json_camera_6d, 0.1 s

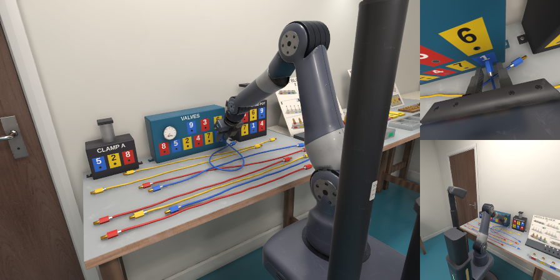R 54 -10 1063, -25 55 80, 88 -21 42, 32. Base. Camera 398, -7 -94 -33
{"arm": {"position": [0.054, -0.010, 1.063], "rotation": [-0.395, -0.811, 0.431, 0.883, -0.206, 0.421], "gripper": 0.032}, "base": [0.000, 0.000, 0.000]}

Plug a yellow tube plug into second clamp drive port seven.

{"arm": {"position": [0.071, -0.031, 1.046], "rotation": [-0.350, -0.821, 0.450, 0.912, -0.189, 0.365], "gripper": 0.032}, "base": [0.000, 0.000, 0.000]}
